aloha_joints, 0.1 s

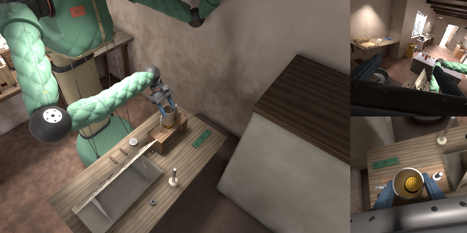R joints 73 28 -103 120 -150 87 103, 655 18 241, 58 -3 -81, -5 -100 0, 57. L joints 47 44 9 108 -70 79 -20, 702 409 855, 41 -91 -7, -91 -42 0, 110. Torso joints 880. Camera 1096 -593 1084, -35 54 -76, 79 60 6
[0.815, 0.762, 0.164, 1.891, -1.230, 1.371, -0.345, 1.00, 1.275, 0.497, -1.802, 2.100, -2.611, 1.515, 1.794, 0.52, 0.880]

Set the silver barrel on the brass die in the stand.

[0.815, 0.762, 0.164, 1.892, -1.230, 1.371, -0.344, 1.00, 1.268, 0.496, -1.805, 2.086, -2.621, 1.503, 1.790, 0.43, 0.880]
